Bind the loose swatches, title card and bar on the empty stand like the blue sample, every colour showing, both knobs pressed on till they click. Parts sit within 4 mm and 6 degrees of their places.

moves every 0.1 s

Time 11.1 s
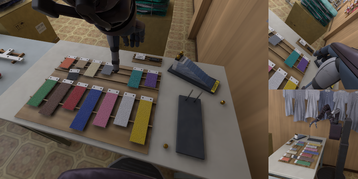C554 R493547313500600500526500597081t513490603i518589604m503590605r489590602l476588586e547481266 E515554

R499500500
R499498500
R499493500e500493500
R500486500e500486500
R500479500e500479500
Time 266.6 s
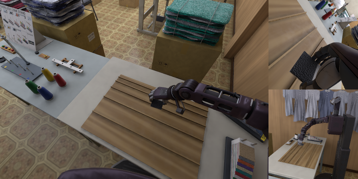C554 R533635330506599515406500535054t513508605i518574605m503575605r489574602l477571591e598572273 E515554

R552494469498501501500
R551494469498502501500
R551495470497502501500e525483455
R552496470
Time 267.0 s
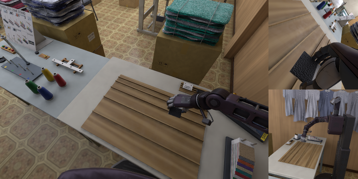C554 R553633318505599513407500537054t513508605i518574605m503575605r489574602l477571591e610567255 E515554

R552496470498501501500
R552497469498501501500
R552497470498502501500
R552498470498502501500
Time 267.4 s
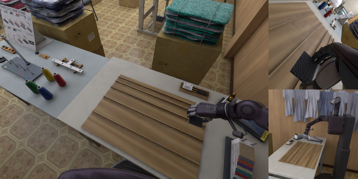C554 R574632306503599510408499539054t513508605i518574605m503575605r489574602l477571591e615562238 E515554

R552498470498502501500
R552498470
R552499470498501500500
R552500470498501500500
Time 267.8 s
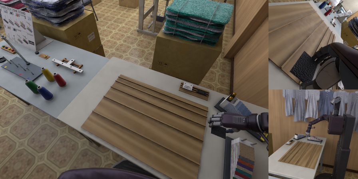C554 R595631294502600508409498541054t513508605i518574605m503575605r489574602l477571591e616558225 E515554

R552501470498502501500
R549502471498502501500
R540504477498501500500
R528505484
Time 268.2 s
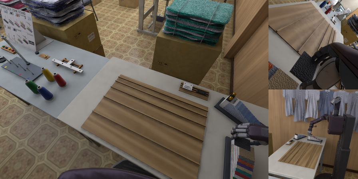C554 R614632283501600506410498543054t513508605i518574605m503575605r489574602l477571591e616556220 E515554

R514504491
R504502497
hold
Rt499512499m501497500
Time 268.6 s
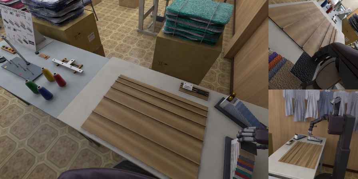C554 R618633281501600506410498543054t513508605i518574605m503575605r489574602l477571591e616556220 E515554

hold
hold
hold
R498499501
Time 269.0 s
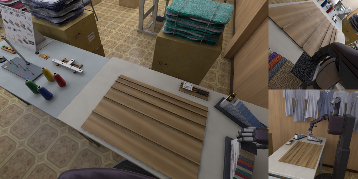C554 R618633281501600505410499543054t512508604i518574605m504575606r489574602l477571591e616556220 E515554

hold
hold
hold
R503500498500501500500
R508500496
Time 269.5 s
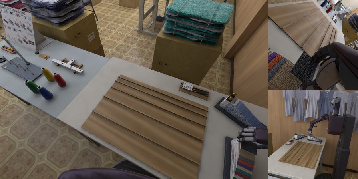C554 R619633280501600506410499543054t512508604i518574605m504575606r489574602l477571591e616556220 E515554

R510500495500501501500
R509501495
R506502496500501500500
R503503498
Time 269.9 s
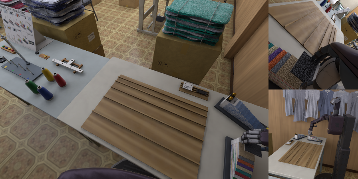C554 R623634279500600506410498544054t512508604i518574605m504575606r489574602l477571591e616557220 E515554

R501505499
R500506500t501512499i500493500
R499506500
R499505500
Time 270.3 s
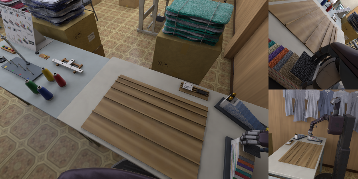C554 R623636278501600506410498544054t513508605i518574605m504575606r489574602l477571591e616558221 E515554

hold
hold
hold
R499501500
R499504501
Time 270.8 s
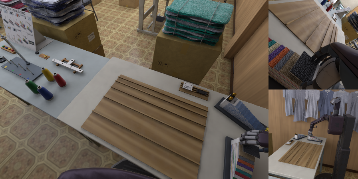C554 R623637278501600506410498544054t513508605i518574605m504575606r489574602l477571591e616558221 E515554

R499508501
R499510500
R499509500
R499508500
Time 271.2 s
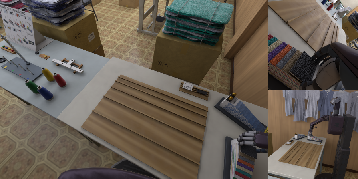C554 R623641278501600506410498544054t513508605i518574605m504575606r489574602l477571591e616560223 E515554

hold
hold
hold
Rt500509500i500495500m500498500r500498500
R499499501t500503500i500498500m500499500r500499500
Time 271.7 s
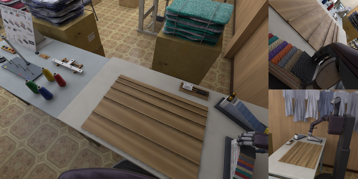C554 R623642278501600506410498544054t513508605i518574605m504575606r489574602l477571591e616561223 E515554

R499498501t500499500i500501500m500501500r500501500l500501500
R499496501t500497500i500503500m500503500r500504500l500502500
R498489502500501500500t500495500i500505500m500506500r500506500l500505500
R498482505500503500500t500492500i500506500m500506500l500507499
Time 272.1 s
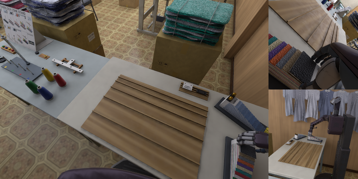C554 R623640279501600506411498545060t513505605i518577605m504578606r489578602l477574591e616560222 E515554

R497475513500508500500t500494500i500502500m500502500
R496472521500513501500l500504498
R495475527500517501500m499499500
R495481529500518501500
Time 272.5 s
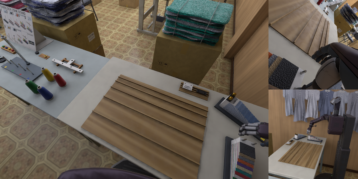C554 R622630286501600505419498558069t513499605i518579605m504580606r489580602l477579590e616556220 E515554

R494487529500518501500
R494490529500518501500e502497508
R494492529499519500500
R495494530500519500500
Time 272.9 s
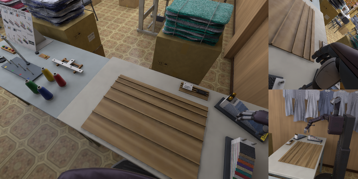C554 R620626298501600504436497577069t513499605i518579605m503580606r489580602l478578591e616555223 E515554

R494498528500518500500
R495501527500517501500
R495504522500513500500
R496506516500509500500
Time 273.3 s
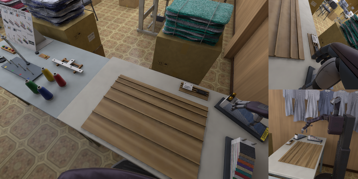C554 R618626308501600503455498589069t513499605i518579605m503580606r489580602l478578591e616557228 E515554

R497504508501505500500
hold
R499500499
hold
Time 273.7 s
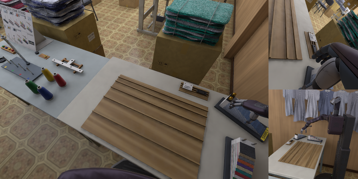C554 R618628310501600504459497591069t513499605i518579605m503580606r489580602l478578591e616557229 E515554

hold
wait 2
R499500499499500500500
hold
hold
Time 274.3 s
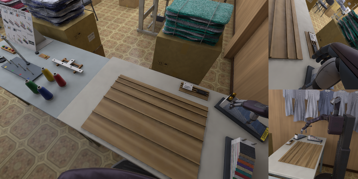C554 R618628310501600503459498591069t513499605i518579605m503580606r489580602l478578591e616557229 E515554

R499499500
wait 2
Ri500501500
Rt500498500i500503500m501501500r500494500l499501500
Rt500495500i501506500m501504500r501472493l501486502
Rt500492499i502506500m502508500r502456473l504462493
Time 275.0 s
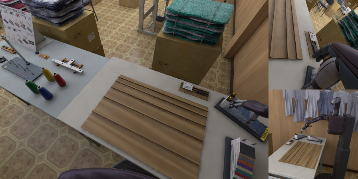C554 R618628310501600503459497591076t513495605i519584605m504582606r490562599l478570593e616557229 E515554

Rt500493499i502506499m501508500r502463459l506455471
Rr502483464l503472460
Rr501496479l501492470
Rl499501485
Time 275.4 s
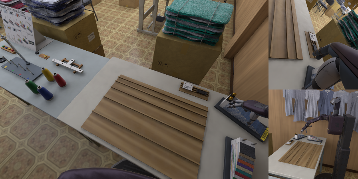C554 R618628310501600503459497591081t513490603i520589605m505589606r492534558l482532554e616557229 E515554

Rl501500497
Rr500500499l501500498 B500500505
Rl500500499 B500502519
Rl500500499 B499504536
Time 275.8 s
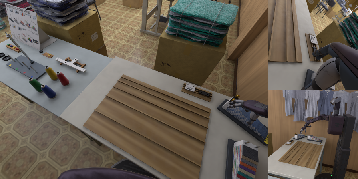C553 R618628310501600503459497591081t513490603i520589604m505589606r492533556l482532551e616557228 E515554

Rl500500499 B498504546
B498504545
B499503534
B500501515
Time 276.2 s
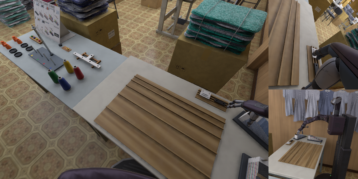C554 R618628310501600503459498591081t513490603i520589604m505589606r492533556l482532551e617557228 E515554

hold
hold
hold
hold
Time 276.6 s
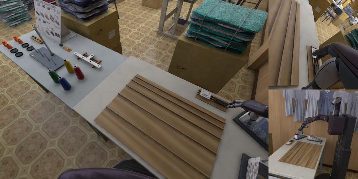C554 R618628310501600503459497591081t513490603i520589604m505589606r492533556l482532550e616557229 E515554

hold
hold
hold
E492503
E470510
